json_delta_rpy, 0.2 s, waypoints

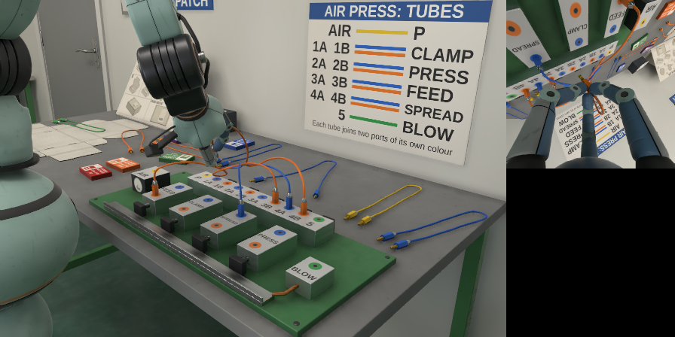R 232 -278 165, 68 29 -67, 48 52 71, 7, tips 0 -15 147, 10 1 145, -10 0 145. Base. Camera -382 -778 406, 78 52 -34, 55 -83 0

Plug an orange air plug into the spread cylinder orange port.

{"arm": {"position": {"x": -36.0, "y": -30.0, "z": -14.5}, "rotation": {"roll": 1.5, "pitch": 0.9, "yaw": -7.0}, "grip": 0.00, "thumb": {"thumb_x": 0.0, "thumb_y": 0.1, "thumb_z": 0.0}, "index": {"index_x": -14.6, "index_y": -1.7, "index_z": -7.7}, "middle": {"middle_x": 15.0, "middle_y": -1.5, "middle_z": -7.8}}, "base": {"forward": -0.1, "left": -0.2, "turn_left": 0.0}}
